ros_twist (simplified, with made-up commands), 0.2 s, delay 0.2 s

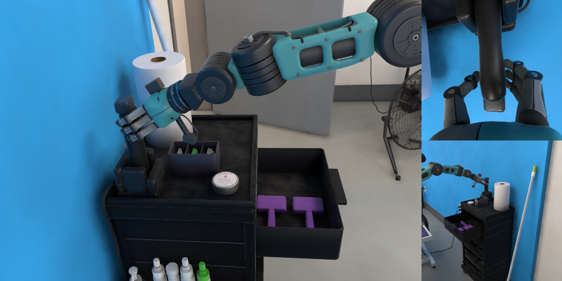R 626 597 1018, 72 48 -50, -55 84 1, 36, tips 0 -25 121, 19 24 123, 0 27 123, -19 24 123. Camera -27 872 1380, 69 -50 -52, -62 -78 -7

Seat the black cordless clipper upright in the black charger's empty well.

twist: {linear: {x: 0.002, y: 0.001, z: -0.006}, angular: {x: 0.01, y: 0.03, z: 0.00}}
gripper: {position: 0.022}
thumb: {thumb_x: 0.000, thumb_y: 0.000, thumb_z: 0.000}
index: {index_x: 0.000, index_y: 0.000, index_z: 0.000}
middle: {middle_x: 0.000, middle_y: 0.000, middle_z: 0.000}
ring: {ring_x: 0.000, ring_y: 0.000, ring_z: 0.000}
